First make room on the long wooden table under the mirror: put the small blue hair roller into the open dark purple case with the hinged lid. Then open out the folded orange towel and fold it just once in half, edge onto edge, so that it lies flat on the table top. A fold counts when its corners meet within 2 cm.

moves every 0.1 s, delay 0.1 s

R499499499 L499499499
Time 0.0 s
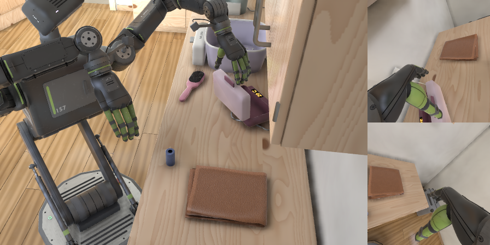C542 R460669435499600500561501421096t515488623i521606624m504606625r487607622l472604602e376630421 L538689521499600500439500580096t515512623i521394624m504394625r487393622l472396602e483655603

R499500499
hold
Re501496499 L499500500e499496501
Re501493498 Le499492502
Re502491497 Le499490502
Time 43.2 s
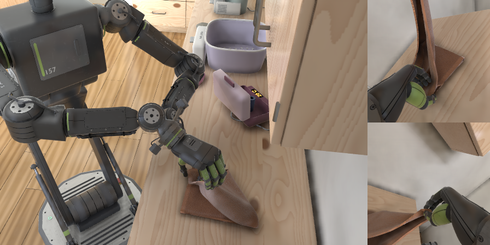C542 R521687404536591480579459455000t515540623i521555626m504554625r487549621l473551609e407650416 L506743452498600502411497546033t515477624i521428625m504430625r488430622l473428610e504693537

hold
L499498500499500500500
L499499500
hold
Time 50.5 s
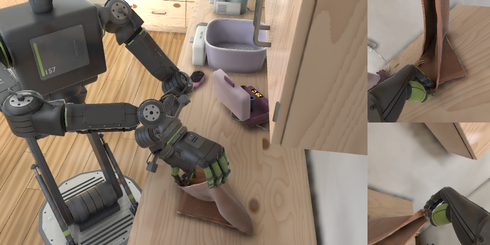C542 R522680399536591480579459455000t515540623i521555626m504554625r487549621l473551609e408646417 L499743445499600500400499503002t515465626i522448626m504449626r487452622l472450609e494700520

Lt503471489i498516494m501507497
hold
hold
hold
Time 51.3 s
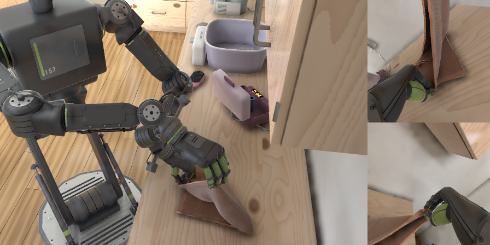C542 R522680399536591480579459455000t515540623i521555626m504554625r487549621l473551609e408646417 L499743445499600500400499503000t514462625i517447626m504450626r487453622l472451609e494700520

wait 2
R497498500 L499497501
R492494501500500501500 L501487503500502500500
R486490502501501502500 L505474505500505500500
R478485503502501503500e487494489 L509462508500507499500
R473482504502501504500 L511454511500509499500
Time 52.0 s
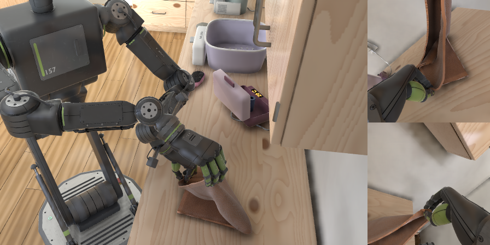C542 R519678399534592480580461454000t515540623i521555626m504554625r487549621l473551609e406644415 L500738446499600500400499507000t514462625i517447626m504450626r487453622l472451609e496699521

R471479505502501504500 L514451513500509499500
R471478508503501504500 L516452514500509499500e522477514
R471477510503501504500 L517453516500509499500e522475516
R471476511502500503500 L519453518499509499500
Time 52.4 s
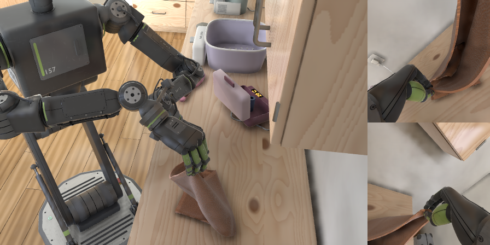C542 R508671402528594483581467452000t515540623i521555626m504554625r487549621l473551609e397639409 L507718451500600500402500520000t514462625i517447626m504450626r487453622l472451609e504690527

R471476511502500503500 L519454518499509498500
R471476511502501503500 L519454518500509498500
R472476511502501503500 L517453518500509498500e517469520
R472477511502500503500 L516452518499508498500e517462523
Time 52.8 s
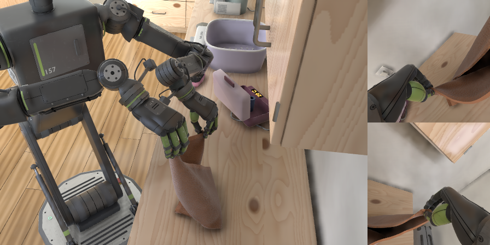C542 R496661406524596485582472450000t515540623i521555625m504554625r487549621l473551609e389633405 L516699459503600499406503533000t514462625i517447626m504450626r487453622l472451609e512680536

R472476512502500503500 L514452519499507498500e514461523
R472475513 L511451519499507498500e511460523
R473477513501500502500 L508452519499506498500e508464522
R473476513 L506451519499505498500e505468519
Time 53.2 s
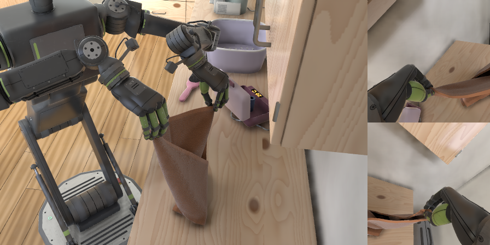C542 R484651411521597487583476449000t515540623i521555625m504554625r487549621l473551609e382627403 L522678467506600497410507544000t515462625i517447626m504450626r487453622l472451609e518663546

R473476514 L503451519499504498500e503469517
R474475514500500500500 L499450520499504497500e501469515
R474475515500500499500 L494451522498503497500e500471515
R474475515 L490452523498502497500e497470517
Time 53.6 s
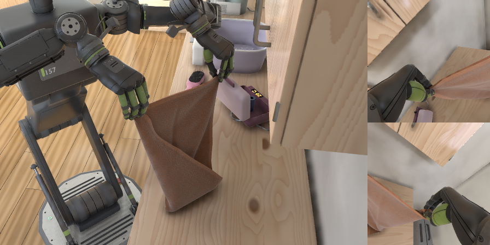C542 R473641417520597487583477449000t515540623i521555625m504554625r487549621l473551609e375621403 L524657475509599495414511550000t515462625i517447626m504450626r487453622l472451609e520649554

R474476515499500499500 L485455524498502496500e495468516
R474475515 L481456524497501495500e494470515
R476477514499500499500 L478458524497500496500e494473512
R478479511499500499500 L477461524498499496500e493473510
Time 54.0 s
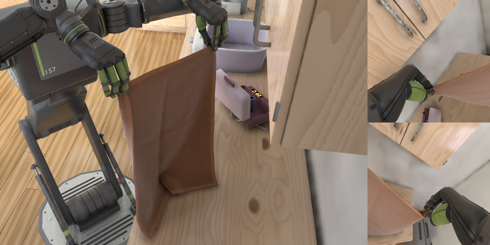C542 R463631424522597487582474449000t515540623i521555625m504554625r487549621l473551609e369615403 L519638485515598490416518552000t515462625i517447626m504450626r487453622l472451609e518636561

R482484508 L481469520498499496500m500507496e493478508
R487489504499501500500t502519492 L487477514e495485506
R493494501 L494488508500500499500
R496498499500500500500 L499496503
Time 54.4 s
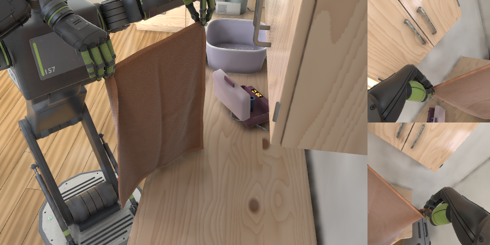C542 R456624428524596485582472450000t517541623i521556626m504554625r487549621l473551609e366611404 L511624493520597487417524551000t515462625i517447626m503450625r487453622l472451609e515626564

hold
hold
hold
hold
